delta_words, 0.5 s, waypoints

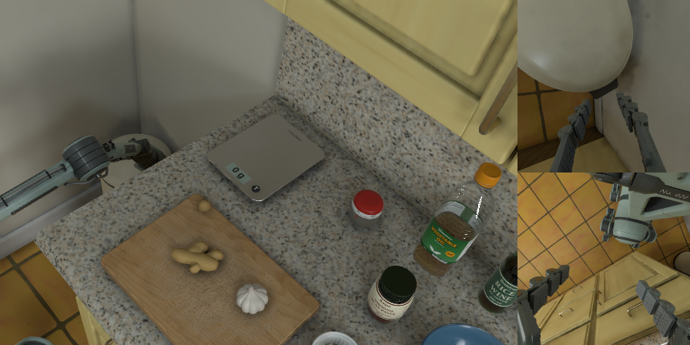R -307 940 248, 0 100 0, 3 0 100, 116. L -151 1453 1190, 26 89 37, 51 -45 73, 50. Camera 1860, 8 76 64, 99 -11 0

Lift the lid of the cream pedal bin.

R right 0 L right 10 down 41 away 15 tipaway 6 ccw 1 tipright 3
